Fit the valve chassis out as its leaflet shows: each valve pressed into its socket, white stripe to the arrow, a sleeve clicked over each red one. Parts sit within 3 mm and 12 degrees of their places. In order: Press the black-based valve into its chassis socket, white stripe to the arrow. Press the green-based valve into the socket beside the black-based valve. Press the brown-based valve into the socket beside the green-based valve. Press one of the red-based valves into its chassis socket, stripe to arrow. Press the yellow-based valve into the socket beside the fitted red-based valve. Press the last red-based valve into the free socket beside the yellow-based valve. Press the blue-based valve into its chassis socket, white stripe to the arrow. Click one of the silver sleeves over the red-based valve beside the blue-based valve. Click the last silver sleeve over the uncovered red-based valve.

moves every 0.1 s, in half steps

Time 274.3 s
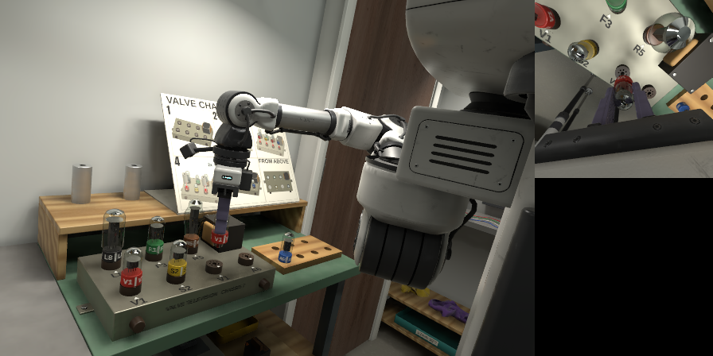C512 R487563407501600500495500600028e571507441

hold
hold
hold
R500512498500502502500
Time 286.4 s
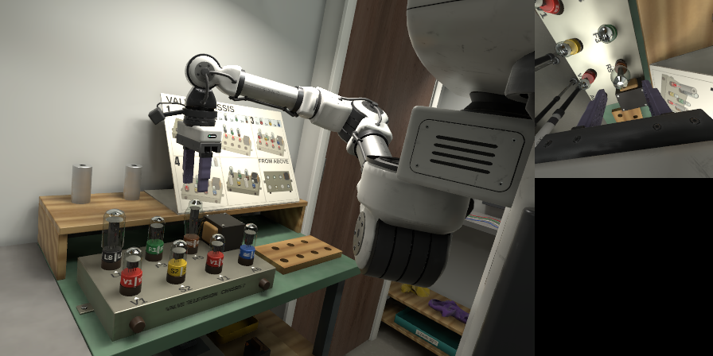C512 R467548426505600503438501578058e554502441

R390486530505498497500
R395490537505496497500
R397492544505496497500
R401496555505496497500
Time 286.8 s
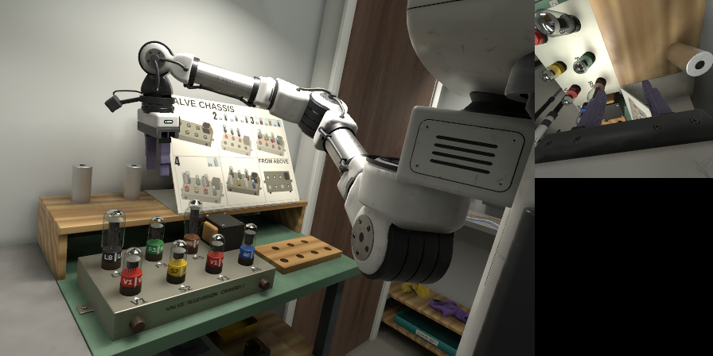C512 R444545434508599506436501577058e531501439

R407500564505496497500
R422504578505498497500
R439506584505498497500
R463508571
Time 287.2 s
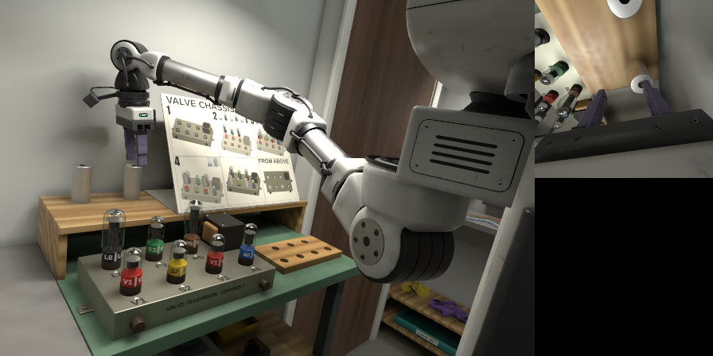C512 R429545449511599508435501576058e512504433

R480510549
R494508527502498500500
hold
hold
hold
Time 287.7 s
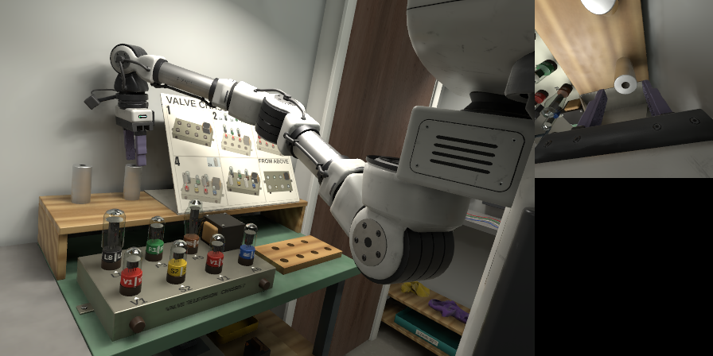C512 R427546454510599509434500575058e508506431

hold
R501512506
R500528510
R498548508
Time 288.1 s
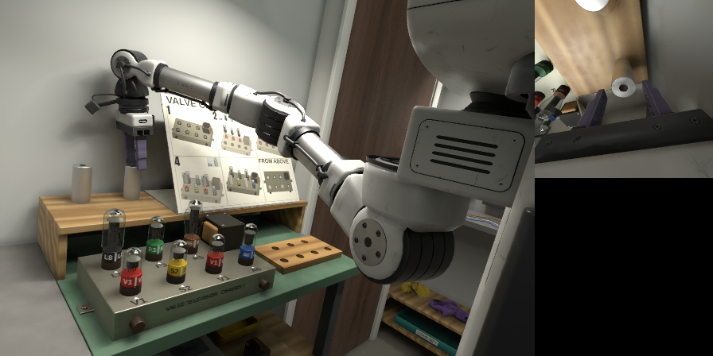C512 R427549455510599509434500575058e508507432

R499558504
R500552502
R500534500
R500518498
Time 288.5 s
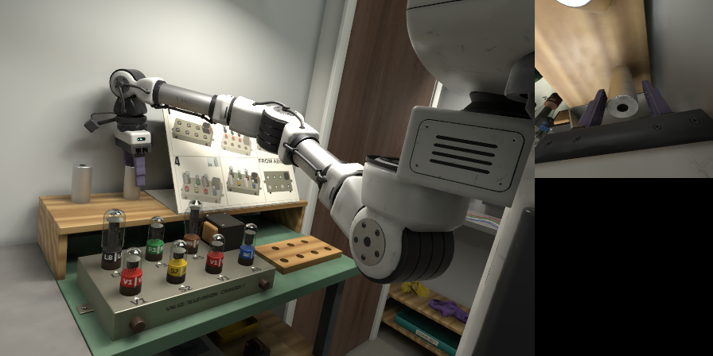C512 R427560456510599509434500575058e509512434

hold
hold
R500498500500500500460
R500498500500500500460
R500500500500500500460
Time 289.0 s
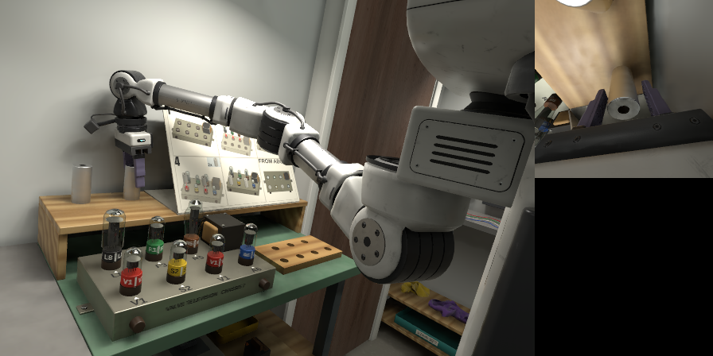C512 R427560455510599509434500575056e510512435

R500500500500500500460
R500500500500500500462
hold
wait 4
R500484500
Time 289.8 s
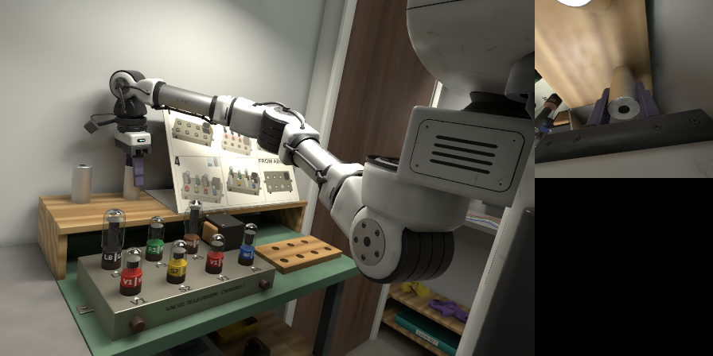C512 R427560455510599509434500575038e510512435

R500464500
R500438498
R504424493
R520428476
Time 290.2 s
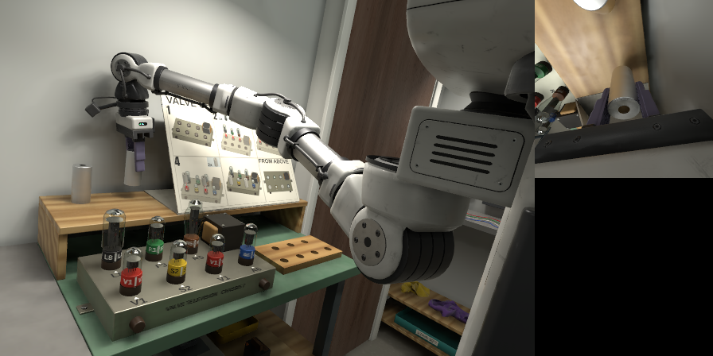C512 R428548455510599509434500575038e509507432

R537444455
R554460437
R567470423
R576476421
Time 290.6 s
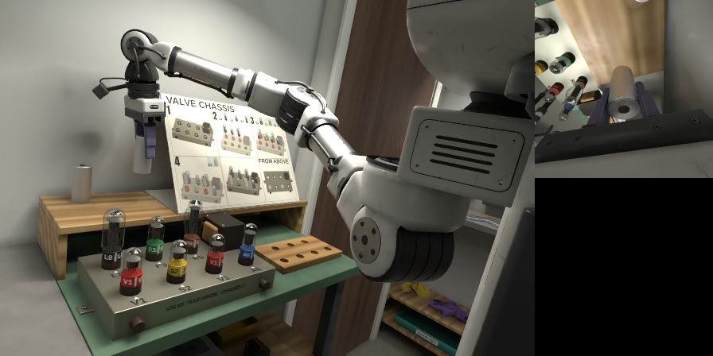C512 R438539442510599510434499575038e521499434

R579476424
R583476427
R586476430
R590476433
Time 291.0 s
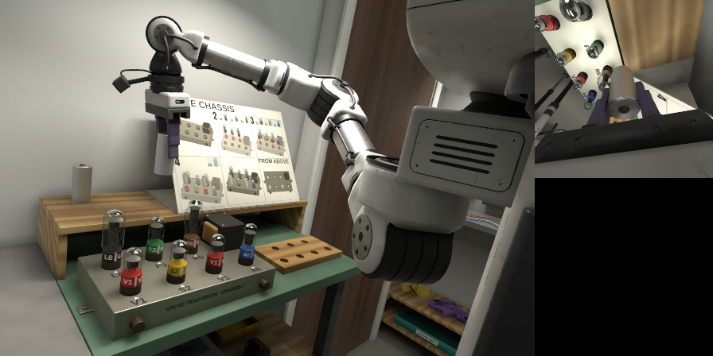C512 R455534427510599510434499575038e537493436

R593480437
R596490442
R597502447
R591522454
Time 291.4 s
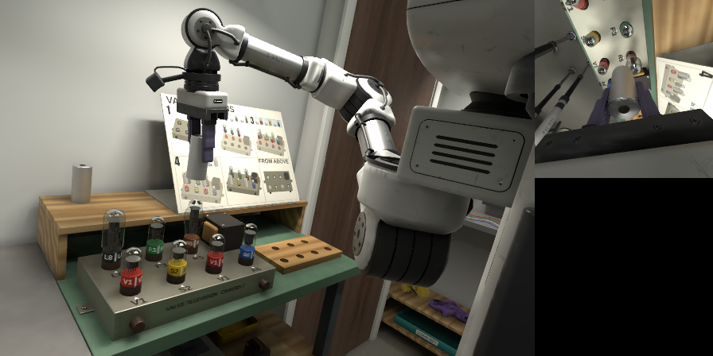C512 R475531414510599510434499575038e554491436

R579546461
R555574474
R534592485
R516588493
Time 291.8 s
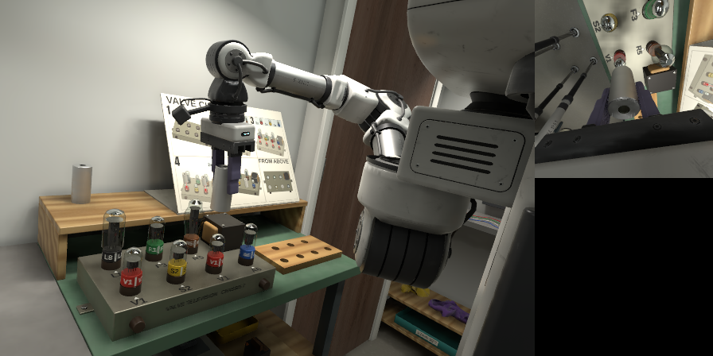C512 R488545408511599510434500575038e564496438

R505574497e506522510
R500564500
R500558500
R500550500
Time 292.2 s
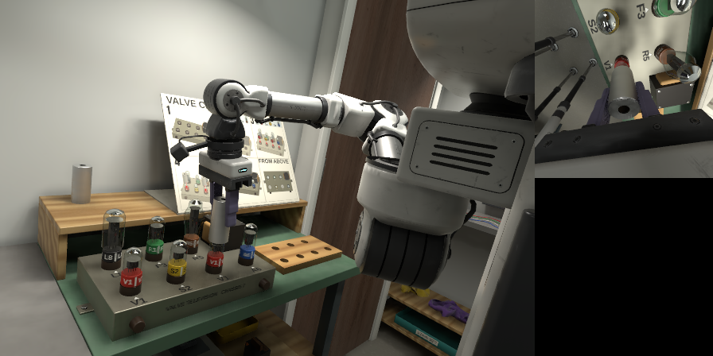C512 R488560408511599509434500575038e564501440

R500540500
R500522500
hold
hold
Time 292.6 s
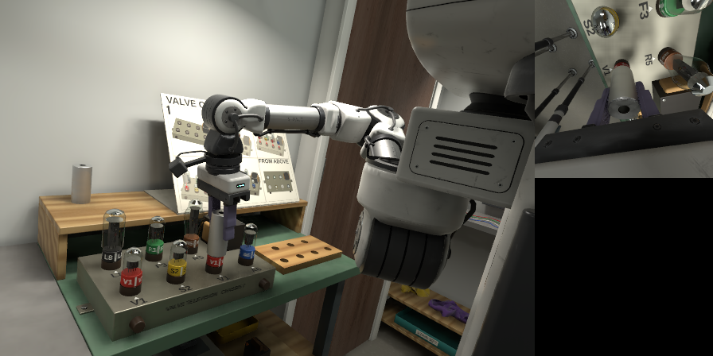C512 R488565408511599509434500575038e564503441

R498500500
R498504500
R498516500
R500526500
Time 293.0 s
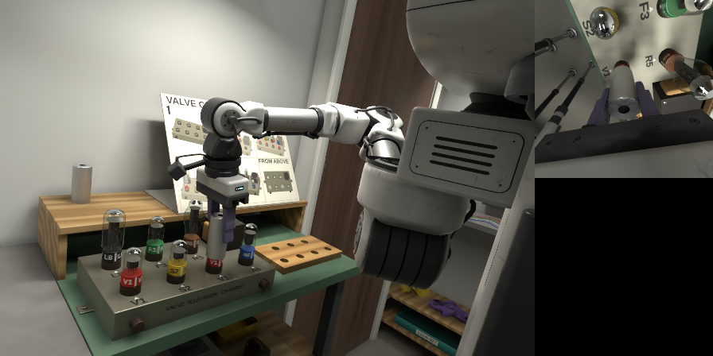C512 R488568408511599509434500575038e563504441

R500530500
R500530500
R500518500
hold
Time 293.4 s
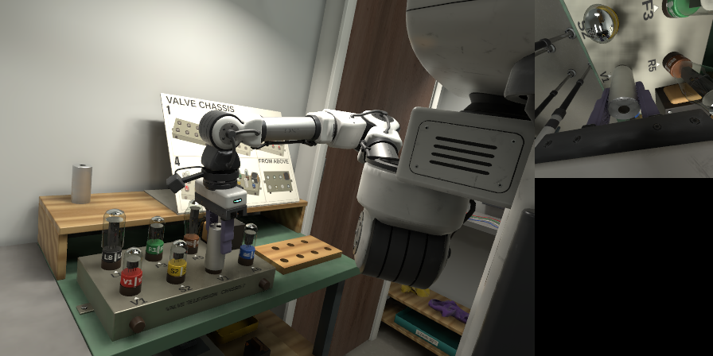C512 R488572408511599509434500575038e563506442

hold
R500512500
R500524500
R500528500
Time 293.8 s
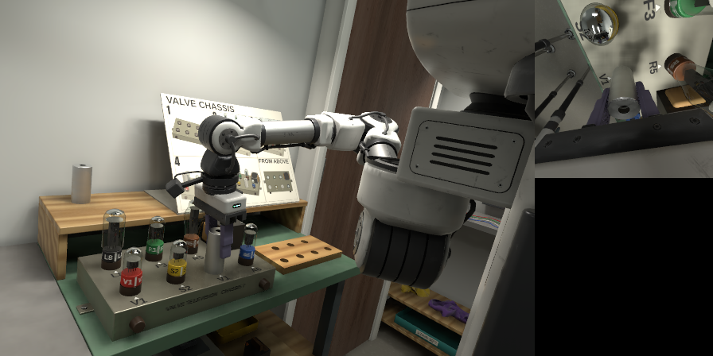C512 R488575408511599509434500575038e562507443

R500524500
R500526500
R500528500
R500530500
hold
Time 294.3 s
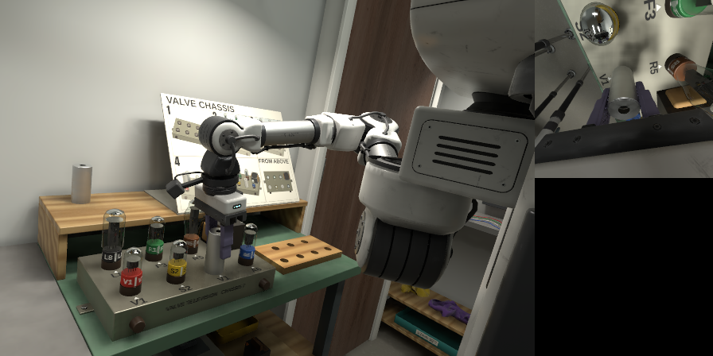C512 R488575408511599509434500575038e562507443

hold
hold
R500510500
R500498500
R500494500
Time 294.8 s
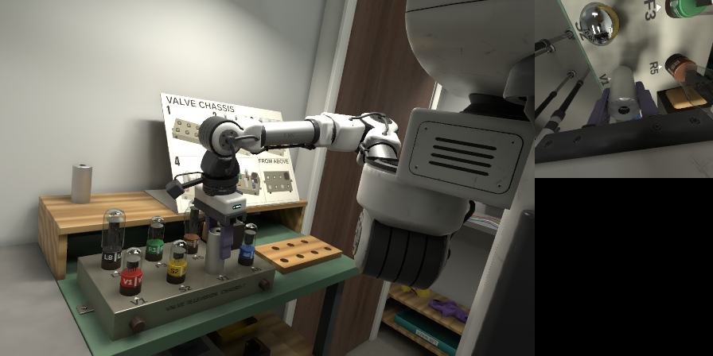C512 R488575408511599509434500575038e562507443

hold
hold
R500494500502500500520
hold
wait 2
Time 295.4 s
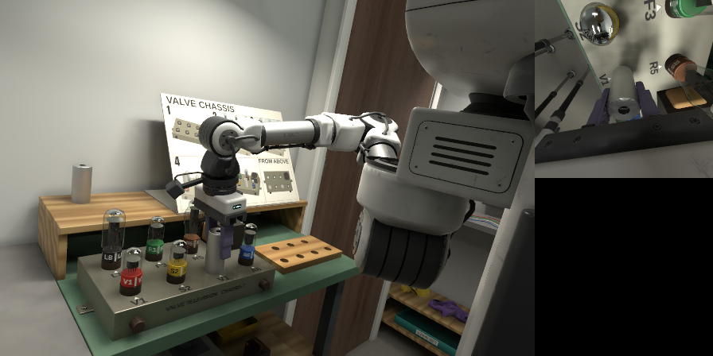C512 R488575408510599509434500575046e562507443

hold
R500500500500500500500
R500498500
R500484500
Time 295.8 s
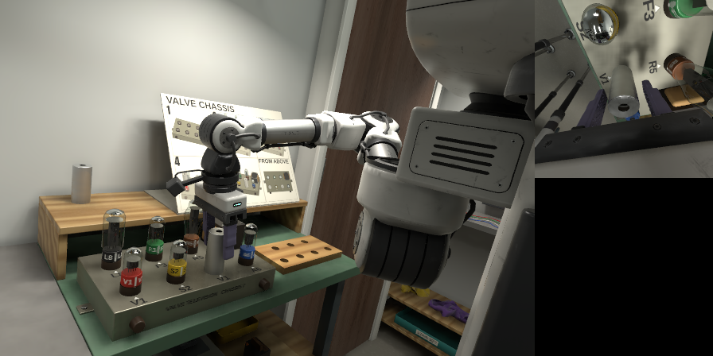C512 R488574408510599509434500575058e563506443

R498464500
R485436501
R469414503500500502500
R446412504498500501500
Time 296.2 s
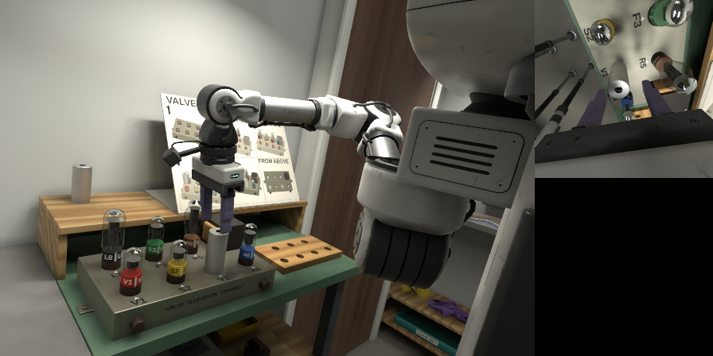C512 R484559408509599509434499575058e561501441

R426422507498500501500e434490501
R409438512497500503500e416512507
R400454516497500503500e411510502
R395470520497500503500
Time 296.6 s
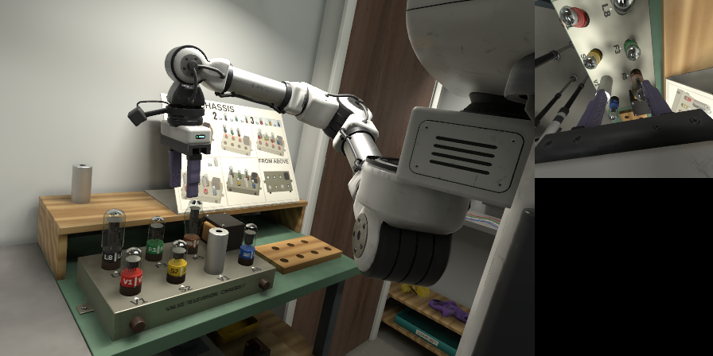C512 R467548411508599507434500575058e545501441

R391478526497500503500
R388488529497500505500
R389492534
R390496538499500506500
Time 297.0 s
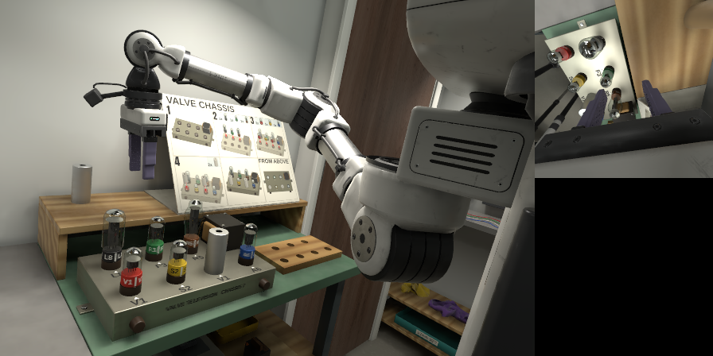C512 R444544417506600504434501575058e526502438

R392500540499500506500
R395504545497500505500
R396508550e419512459
R399510552499500506500
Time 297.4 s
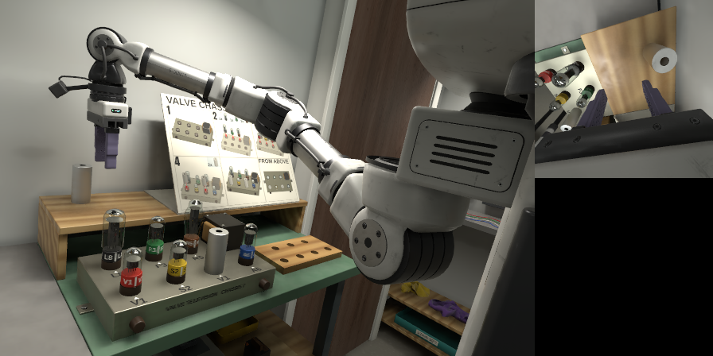C512 R419544427503600501434501575058e508505431

R408510550499500506500
R431512541
R456512529
R480508516501500502500
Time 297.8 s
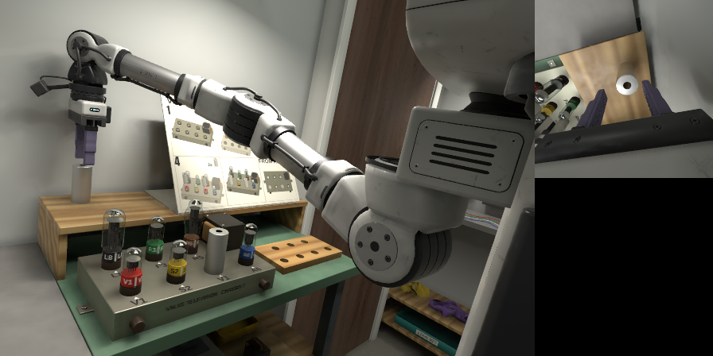C512 R406546435501600500434501575058e493509421

R492504506
hold
hold
R500514502
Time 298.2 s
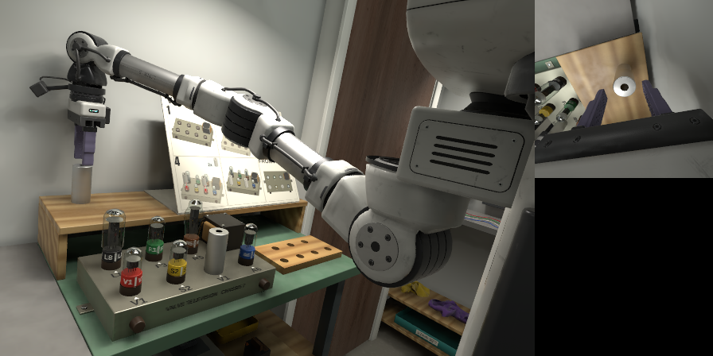C512 R405546435500600500434500575058e492509421

R500530502
R500550502
R500558502
R500552502
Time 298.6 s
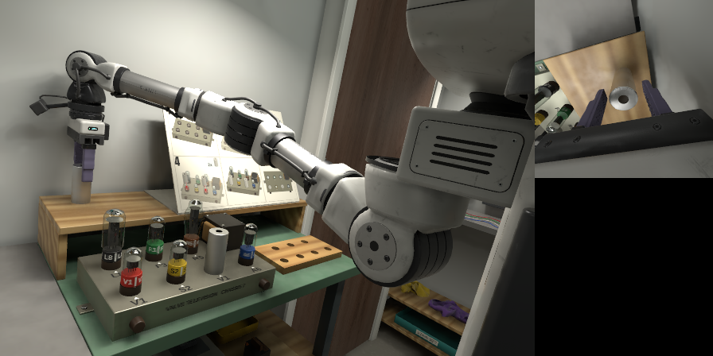C512 R405555435500600500434500575058e494513424

R500536500
R500518500
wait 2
R500500500500500500460
R500500500500500500460
R500500500500500500460
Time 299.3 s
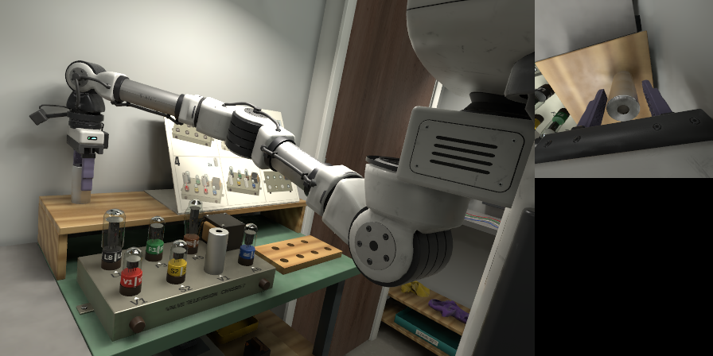C512 R405560435500600500434500575058e494515425

hold
hold
R500500500500500500460
R500500500500500500490
R500500500500500500490
R500500500500500500490
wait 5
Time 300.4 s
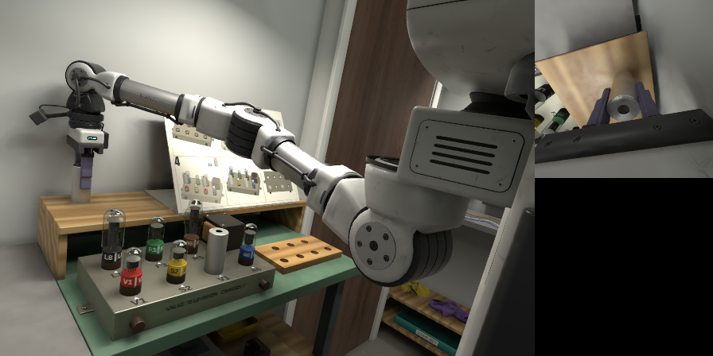C512 R405560435500600500434500575037e494515425

R500484500
R500464498
R503436497
R505416495
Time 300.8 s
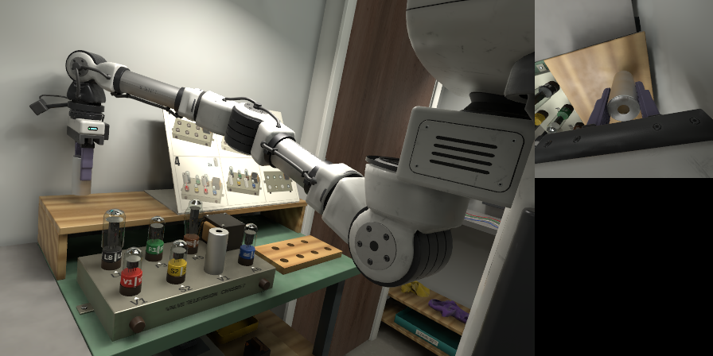C512 R406553435500600500434500575037e494512423

R517414481
R533428465
R554452447
R565470431498500500500
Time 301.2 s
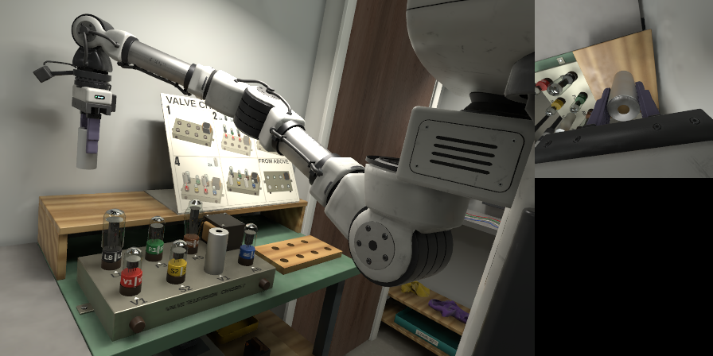C512 R412538428500600501434499575037e499503424

R574486423
R574492419
R574496419
R576496419
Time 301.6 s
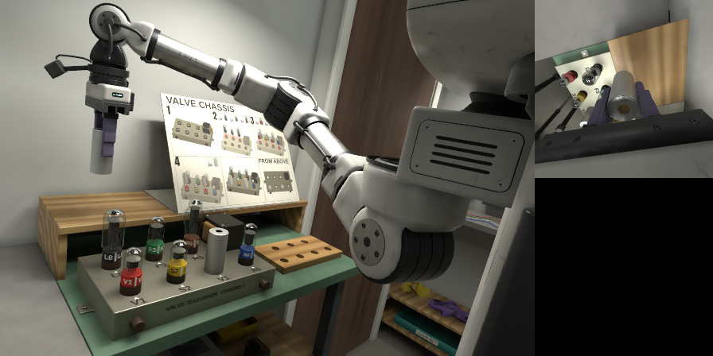C512 R428536411500600501434499575037e513499431

R576498419
R575498417e540496515
R575500417e527510517
R574504421e523508514
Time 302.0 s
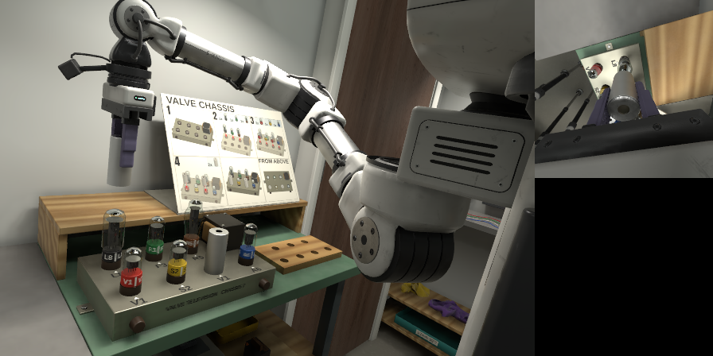C512 R444535394500600501434499575037e522498434

R568516428
R558534436
R542558454
R522576474
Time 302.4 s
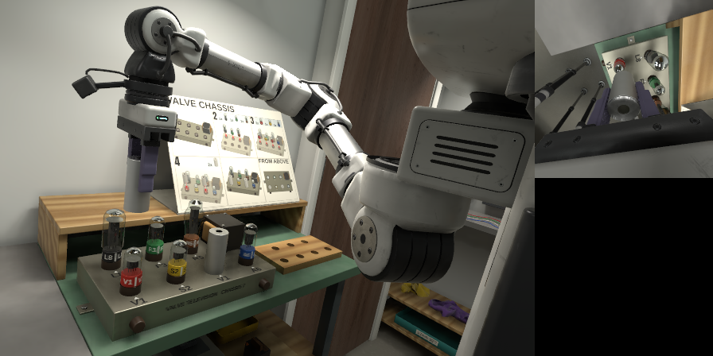C512 R456542381500600501434500575037e526499436

R509578490
R503570497
R500562498
R500556500
